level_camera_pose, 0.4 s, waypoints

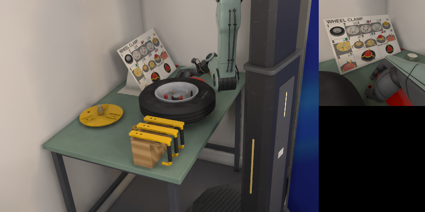R 27 873 1840, -62 74 -25, -38 0 93, 16, tips 20 32 149, 20 81 150, 8 53 90, -13 49 80. Base. Camera 1647, -4 47 88, 100 8 0
R507718710438574475462500593016t500500500i500500500m500500500r500500500 B500500500

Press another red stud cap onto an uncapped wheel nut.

R507722709438575475462500593009t500505500i501493500
